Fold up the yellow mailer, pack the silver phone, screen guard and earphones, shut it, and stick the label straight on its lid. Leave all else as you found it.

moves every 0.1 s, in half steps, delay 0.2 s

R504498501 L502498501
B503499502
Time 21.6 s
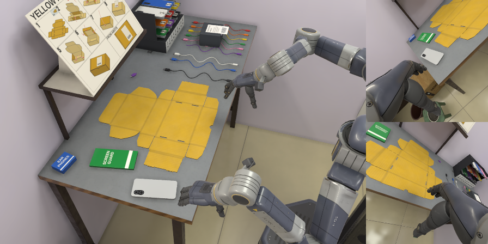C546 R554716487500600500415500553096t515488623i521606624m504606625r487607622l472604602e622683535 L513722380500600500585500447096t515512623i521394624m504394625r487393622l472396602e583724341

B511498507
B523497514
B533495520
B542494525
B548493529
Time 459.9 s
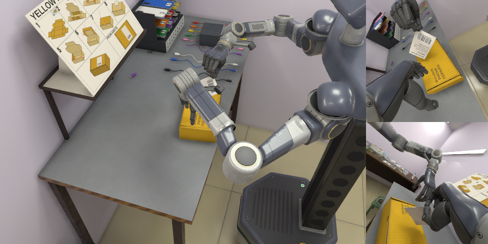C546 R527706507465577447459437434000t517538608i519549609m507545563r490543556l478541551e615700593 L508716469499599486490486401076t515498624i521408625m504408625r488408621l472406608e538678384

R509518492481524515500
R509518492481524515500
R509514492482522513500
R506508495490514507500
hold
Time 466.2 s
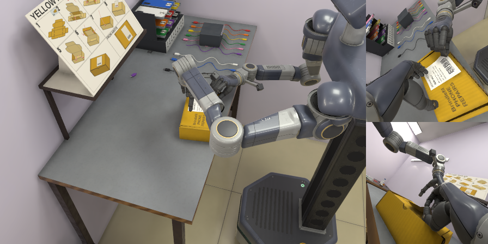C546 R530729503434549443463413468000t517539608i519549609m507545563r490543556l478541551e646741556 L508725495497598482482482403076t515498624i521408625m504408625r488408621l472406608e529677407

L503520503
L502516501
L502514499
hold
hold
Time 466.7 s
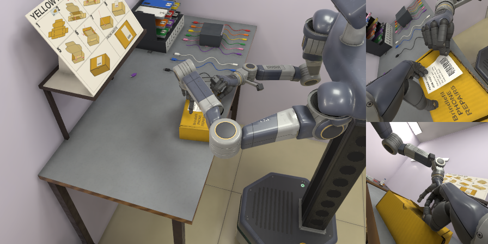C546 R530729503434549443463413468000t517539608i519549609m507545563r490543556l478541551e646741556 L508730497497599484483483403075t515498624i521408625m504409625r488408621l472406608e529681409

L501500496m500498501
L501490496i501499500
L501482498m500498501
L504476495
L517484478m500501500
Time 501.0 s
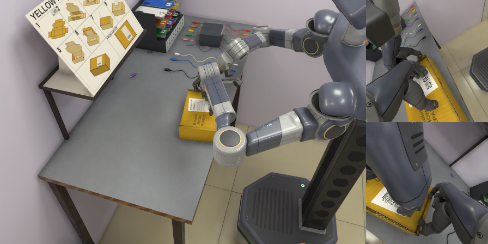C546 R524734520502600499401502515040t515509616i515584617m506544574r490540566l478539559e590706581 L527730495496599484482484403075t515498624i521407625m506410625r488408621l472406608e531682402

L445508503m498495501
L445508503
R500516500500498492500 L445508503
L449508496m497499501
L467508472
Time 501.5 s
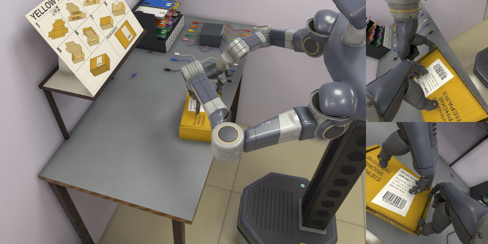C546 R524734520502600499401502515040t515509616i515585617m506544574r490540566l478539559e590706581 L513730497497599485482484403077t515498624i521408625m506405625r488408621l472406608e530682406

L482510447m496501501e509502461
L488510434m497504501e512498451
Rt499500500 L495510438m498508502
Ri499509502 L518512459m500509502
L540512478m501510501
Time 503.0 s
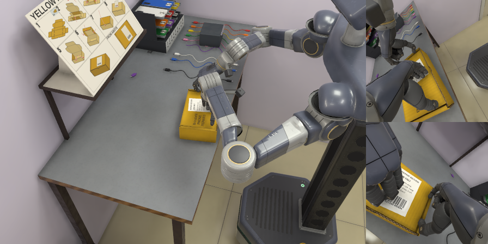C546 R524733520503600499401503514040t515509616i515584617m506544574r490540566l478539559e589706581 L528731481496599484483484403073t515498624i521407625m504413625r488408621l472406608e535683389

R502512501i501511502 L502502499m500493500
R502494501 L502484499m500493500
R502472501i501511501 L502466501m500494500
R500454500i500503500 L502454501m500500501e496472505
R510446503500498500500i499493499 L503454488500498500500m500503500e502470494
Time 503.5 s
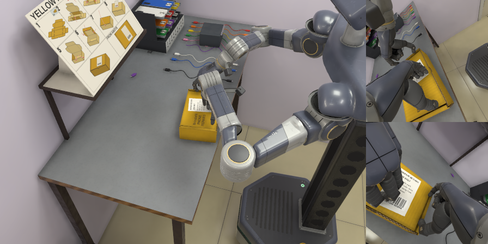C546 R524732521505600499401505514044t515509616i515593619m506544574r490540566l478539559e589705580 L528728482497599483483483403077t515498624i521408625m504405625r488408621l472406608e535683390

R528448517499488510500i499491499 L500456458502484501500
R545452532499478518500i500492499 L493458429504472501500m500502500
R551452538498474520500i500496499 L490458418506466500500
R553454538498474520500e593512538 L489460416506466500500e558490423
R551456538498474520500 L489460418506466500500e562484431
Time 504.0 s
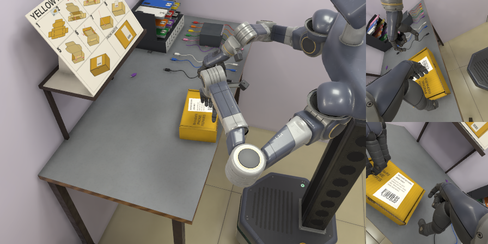C546 R530718526496600499400496503040t515509616i515585618m506544574r490540566l478539559e594701585 L527716471499599485497485401076t515498624i521408625m504408625r488408621l472406608e539677382

R551456540498474520500 L489460418504466499500
R551456540500474521500 L489462418504466501500
R546460536501478519500 L492466427504470501500
R527476520499488510500 L496480457502484501500
R509492505499496502500 L500494487
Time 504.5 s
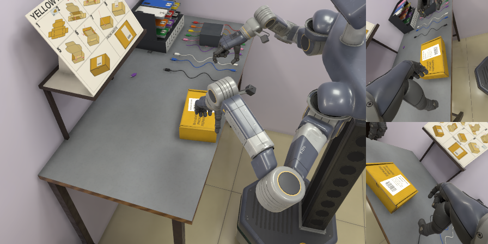C546 R543706536477597495405476479040t515509616i515584617m506544574r490540566l478539559e621707591 L524705449502600491529491405076t515498624i521408625m504408625r488408621l472406608e557675362

hold
R498502501 L499500502
L502500501500500500500
hold
R507500498
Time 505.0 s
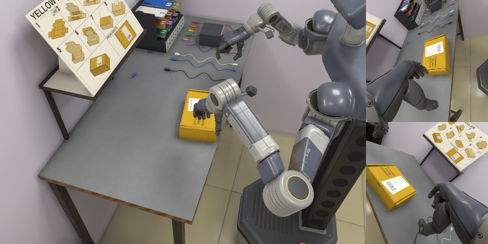C546 R545704538475597494407474476040t515509616i515584617m506544574r490540566l478539559e627709591 L523704445503600492533491406076t515498624i521408625m504408625r488408621l472406608e561675359

hold
hold
hold
hold
hold
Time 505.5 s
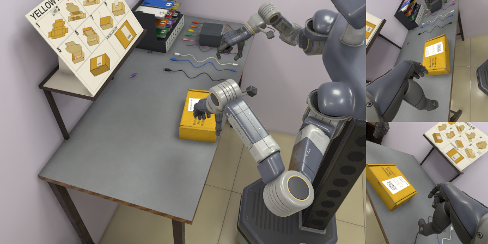C546 R545704538475597494407474476040t515509616i515584617m506544574r490540566l478539559e627710591 L523704445503600492533491406076t515498624i521408625m504408625r488408621l472406608e561675359

hold
hold
hold
hold
hold
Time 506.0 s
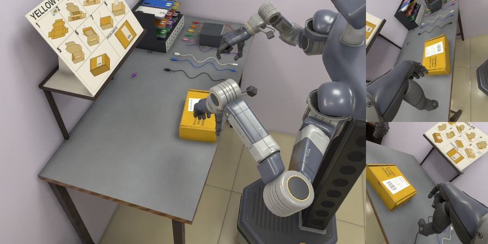C546 R545704538475597494407474476040t515509616i515584617m506544574r490540566l478539559e627710591 L523704445503600492533491406076t515498624i521408625m504408625r488408621l472406608e561675359

hold
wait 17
L502498499
done
